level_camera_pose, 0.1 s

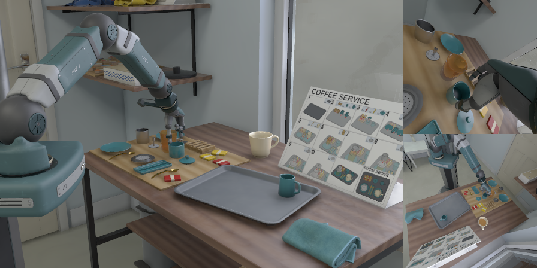R -108 503 1618, 0 100 0, 45 0 89, 43, tips 15 7 125, 15 87 126, 6 43 74. Base. Camera 586, -1 29 96, 100 2 0
R473626654500600500545500589043t500500500i500500500m500500500 B500500500

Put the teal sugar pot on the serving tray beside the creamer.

R473627654500600500545500589043
